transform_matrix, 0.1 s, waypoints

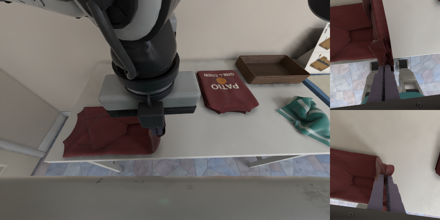R 488 39 1061, 7 0 -100, 6 -100 0, 8. L 265 21 1049, 7 1 -100, 6 -100 0, 2. Base. Head 0 55. Camera 143 0 1312, 57 0 -82, 0 -100 0
right matrix: 0.996 0.063 0.067 0.488 0.063 -0.998 0.004 0.039 0.067 0.000 -0.998 1.061; gripper: 0.008
left matrix: 0.996 0.065 0.066 0.265 0.064 -0.998 0.005 0.021 0.066 -0.001 -0.998 1.049; gripper: 0.002
base: 0.000 0.000 0.000
head: 0.001 0.959

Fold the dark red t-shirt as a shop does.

right matrix: 0.998 0.013 0.068 0.489 0.013 -1.000 0.001 0.012 0.068 0.000 -0.998 1.062; gripper: 0.005
left matrix: 0.997 0.045 0.066 0.265 0.045 -0.999 0.001 0.007 0.066 0.002 -0.998 1.049; gripper: 0.001
base: 0.000 0.000 0.054
head: -0.004 0.953
